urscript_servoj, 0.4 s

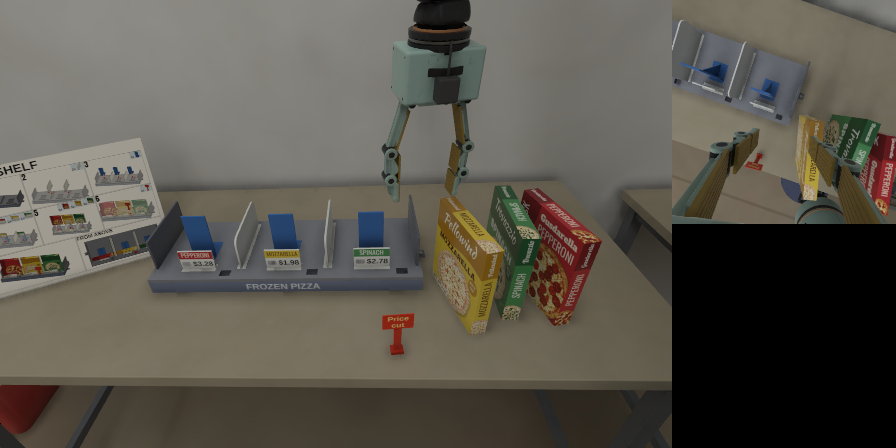R joints 53 20 119 1 39 24, 404 -490 266, 2 -2 -100, -97 -22 -2, 96. Torso joints 130. Base. Camera 494 153 625, 10 -82 -57, -100 -8 -6
servoj([0.9220, 0.3544, 2.0771, 0.0114, 0.6856, 0.4146])
rq_move(115)
set_torso([0.130])
set_base([0.000, 0.000, 0.0000])

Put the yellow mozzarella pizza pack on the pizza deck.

servoj([0.9969, 0.3010, 2.2108, -0.0025, 0.6306, 0.2958])
set_base([0.000, 0.000, -0.0001])
